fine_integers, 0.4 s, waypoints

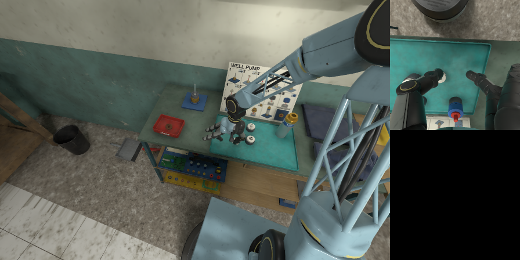R 516 245 55, 0 0 -100, -14 99 0, 52, tips 0 -39 176, 30 123 159, 0 36 178, -30 120 161. Camera 8 231 792, 55 22 -81, 38 -93 0
51581,24479,5511,-2193,31312,-15,5226,0,-3927,17605,3035,12274,15881,0,3629,17791,-3034,11990,16123

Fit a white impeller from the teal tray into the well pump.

53889,22135,5432,-12685,28723,-12,5226,0,-3885,17599,3034,12548,15693,0,3667,17798,-3034,12290,15823
